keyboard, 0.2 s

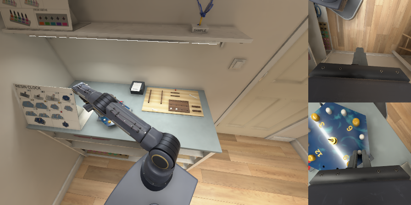R -392 633 438, 35 89 -28, -63 1 -78, 12. L -386 435 -266, 0 100 1, -13 1 -99, 0. Base. Head -54 49. Camera 686, 0 75 66, 100 0 0

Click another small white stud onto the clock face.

R> z11
